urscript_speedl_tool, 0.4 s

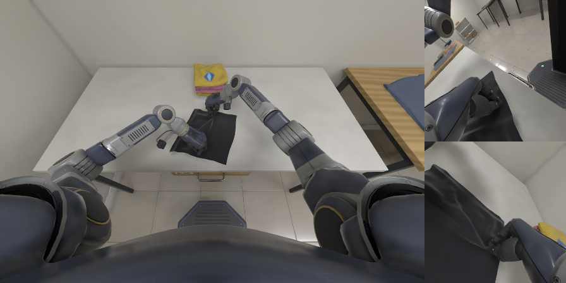R 1 598 518, -1 100 0, -96 -1 29, 0, tips 14 42 125, 22 51 126, 4 51 126, -13 47 121, -27 49 110. L -65 598 289, 2 100 -1, -95 2 30, 0, tips 14 -50 123, 22 -51 126, 5 -50 126, -12 -47 122, -28 -49 109. Base. Head 0 60. Camera 1414, 0 87 50, 100 0 0

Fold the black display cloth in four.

speedl(in_tool([0.004, 0.009, -0.050, 0.00, 0.00, 0.00]), a=5) # right
rq_move(255) # right
set_thumb([0.000, 0.000, 0.000]) # right
set_index([0.000, 0.000, 0.000]) # right
set_middle([0.000, 0.000, 0.000]) # right
set_ring([0.000, 0.000, 0.000]) # right
set_little([0.000, 0.000, 0.000]) # right
speedl(in_tool([0.002, 0.000, -0.048, 0.00, 0.00, 0.00]), a=5) # left
rq_move(255) # left
set_thumb([0.000, 0.000, 0.000]) # left
set_index([0.000, 0.000, 0.000]) # left
set_middle([0.000, 0.000, 0.000]) # left
set_ring([0.000, 0.000, 0.000]) # left
set_little([0.000, 0.000, 0.000]) # left
set_base([0.000, 0.000, 0.000])
set_head([0.00, 0.00])
